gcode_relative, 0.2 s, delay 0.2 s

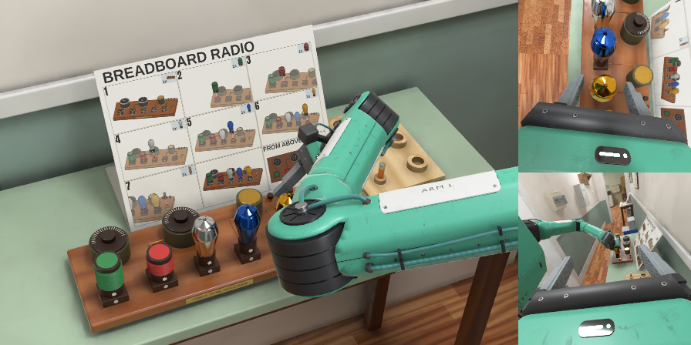R 480 -225 461, 9 99 -7, 99 -10 -9, 110. L 555 388 121, 24 59 -77, 92 -39 -1, 68. Camera -190 1024 1082, 59 -45 -67, -60 -80 1

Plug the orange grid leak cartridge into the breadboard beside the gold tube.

T1 G91 G1 X0.0 Y-0.1 Z0.0
T2 G91 G1 X-1.5 Y-7.2 Z26.6 A-0.5 B-0.4 C-0.5 S67.9
